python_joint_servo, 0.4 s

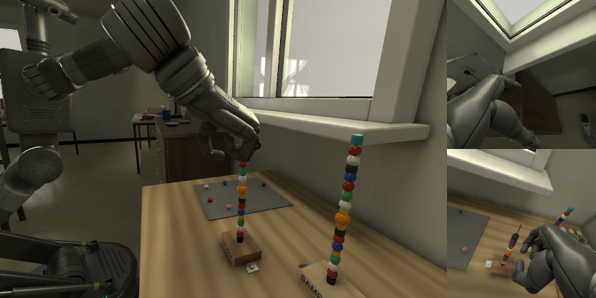R joints 121 50 90 67 -74 -88 -78, 230 -770 207, 18 25 -95, 81 -59 0, 6, tips 18 31 106, 18 60 108, 6 44 67, -10 41 59, -22 40 54. L joints 116 3 -80 82 73 -97 77, 496 -87 363, 0 0 -100, -100 0 0, 96, tips 15 12 123, 21 -106 124, 4 -106 125, -13 -107 122, -28 -104 102. Torso joints 243. Camera -2 -1010 315, 65 72 -25, 74 -67 2
right.servo_j([2.114, 0.876, 1.573, 1.172, -1.290, -1.537, -1.360])
right.gripper.move(0.006)
right.move_thumb(0.018, 0.031, 0.106)
right.move_index(0.018, 0.060, 0.108)
right.move_middle(0.006, 0.044, 0.067)
right.move_ring(-0.010, 0.041, 0.059)
right.move_little(-0.022, 0.040, 0.054)
left.servo_j([2.031, 0.055, -1.398, 1.437, 1.281, -1.685, 1.343])
left.gripper.move(0.096)
left.move_thumb(0.015, 0.012, 0.123)
left.move_index(0.021, -0.106, 0.124)
left.move_middle(0.004, -0.106, 0.125)
left.move_ring(-0.013, -0.107, 0.122)
left.move_little(-0.028, -0.104, 0.102)
torso.move(0.243)

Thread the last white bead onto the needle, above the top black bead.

right.servo_j([2.073, 0.748, 1.686, 1.568, -1.275, -1.555, -1.676])
right.gripper.move(0.018)
right.move_thumb(0.017, 0.024, 0.107)
right.move_index(0.017, 0.070, 0.107)
right.move_middle(0.006, 0.044, 0.073)
right.move_ring(-0.010, 0.041, 0.063)
right.move_little(-0.021, 0.039, 0.058)
left.servo_j([2.030, 0.055, -1.399, 1.436, 1.280, -1.684, 1.342])
